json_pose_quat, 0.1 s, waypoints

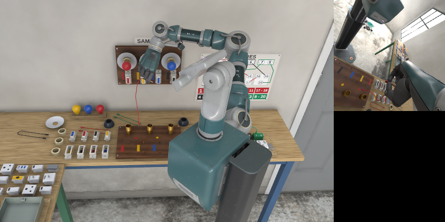R 500 -171 1213, 22 15 -96, -56 83 0, 0, tips 17 38 107, 19 53 109, 7 45 62, -10 43 56, -22 42 51. Base. Camera -295 566 1916, 53 -58 -63, -72 -69 3
{"arm": {"position": [0.500, -0.171, 1.213], "rotation": [0.129, -0.290, 0.947, 0.040], "gripper": 0.000, "thumb": [0.017, 0.038, 0.107], "index": [0.019, 0.053, 0.109], "middle": [0.007, 0.045, 0.062], "ring": [-0.010, 0.043, 0.056], "little": [-0.022, 0.042, 0.051]}, "base": [0.000, 0.000, 0.000]}

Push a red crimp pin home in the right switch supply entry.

{"arm": {"position": [0.501, -0.169, 1.212], "rotation": [0.125, -0.292, 0.947, 0.038], "thumb": [0.019, 0.053, 0.098], "index": [0.022, 0.037, 0.098], "ring": [-0.010, 0.043, 0.055], "little": [-0.022, 0.042, 0.050]}, "base": [-0.009, -0.009, -0.006]}
